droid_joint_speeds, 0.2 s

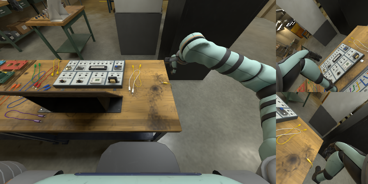R joints 68 59 -49 115 88 -109 103, 519 -184 223, -1 0 -100, 100 -8 -1, 25, tips 13 13 91, 13 65 91, 5 36 62. L joints 95 95 -42 101 136 -119 74, 433 357 494, 0 0 -100, -100 0 0, 81, tips 13 10 103, 18 -89 104, 3 -90 105. Torso joints 271. Base. Head 0 49. Camera 121 1 568, 58 0 -81, 0 -100 0

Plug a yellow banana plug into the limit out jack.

[-0.39, -0.18, -0.03, -0.42, -0.68, 0.53, -0.47, 0.69, 0.000, 0.000, 0.000, 0.000, 0.000, 0.000, 0.000, 0.000, 0.000, 0.00, 0.00, 0.00, 0.00, 0.00, 0.00, 0.00, 0.00, 0.000, 0.000, 0.000, 0.000, 0.000, 0.000, 0.000, 0.000, 0.000, 0.000, 0.000, 0.000, 0.00, 0.00, 0.00]
